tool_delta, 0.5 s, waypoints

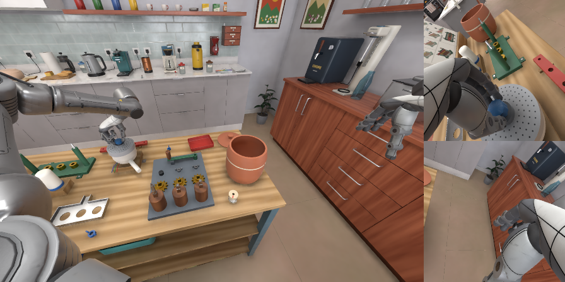R 435 238 311, 0 100 0, 31 0 95, 104, tips 9 -10 133, 25 112 135, 7 113 135, -11 113 131. L -463 442 568, 0 100 1, 95 -1 31, 23, tips 15 -30 134, 26 -69 135, 6 -69 135, -11 -46 60. Base. Head 18 38. Camera 610, 0 62 78, 100 0 0

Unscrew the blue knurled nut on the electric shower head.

R501500500500500500500 L500500497501499465485t501470489i498514495m500513494r500501501 B500500500
